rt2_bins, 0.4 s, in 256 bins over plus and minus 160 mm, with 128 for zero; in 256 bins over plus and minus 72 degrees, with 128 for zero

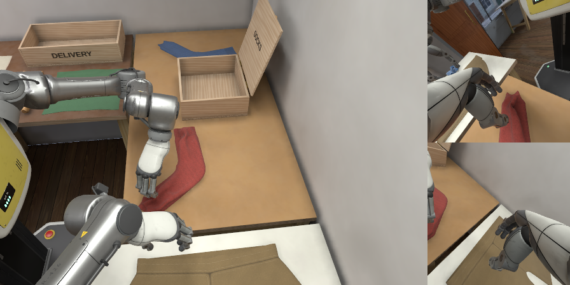R 542 -202 976, 0 0 -100, 99 17 0, 54, tips 13 16 134, 25 85 136, 7 86 135, -11 86 131. L 495 21 898, 1 0 -100, 40 92 0, 53, tips 13 -16 134, 25 -85 135, 7 -86 135, -11 -86 131. Base. Camera 621 -522 1697, 7 65 -76, 100 -9 1

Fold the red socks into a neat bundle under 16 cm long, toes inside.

0 128 128 128 128 128 128 124 128 128 128 128 128 128 128 128 128 128 128 128 123 117 104 128 128 92 124 128 128 128 128 128 128 128 128 128 128 128 128 128 128 128
